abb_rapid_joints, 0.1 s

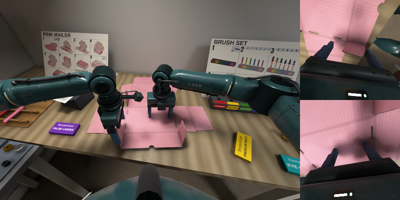R joints 82 20 -90 87 -98 87 -114, 482 -47 795, 1 0 -100, 2 -100 0, 79. L joints 84 39 -86 118 86 -91 -10, 379 111 840, 0 -3 -100, -100 -2 0, 97. Torso joints 284. Base. Head 0 42. Camera 111 0 1219, 74 0 -67, -1 -100 0
T_ROB_R: MoveAbsJ [82.1,19.8,-89.7,86.7,-97.7,87.0,-114.0], vmax, fine, tool0;
T_ROB_R: g_MoveTo 79.1;
T_ROB_L: MoveAbsJ [84.2,38.9,-86.0,118.0,86.5,-90.6,-9.7], vmax, fine, tool0;
T_ROB_L: g_MoveTo 96.8;
Set_torso [284.4];
Set_base [0.0,0.0,0.0];
Set_head [-0.3,42.0];

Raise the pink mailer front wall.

T_ROB_R: MoveAbsJ [80.9,19.7,-90.5,86.2,-98.1,86.2,-114.2], vmax, fine, tool0;
T_ROB_R: g_MoveTo 79.6;
T_ROB_L: MoveAbsJ [85.9,38.1,-84.3,113.9,88.7,-92.1,-12.8], vmax, fine, tool0;
T_ROB_L: g_MoveTo 96.2;
Set_torso [283.4];
Set_base [0.1,0.0,0.0];
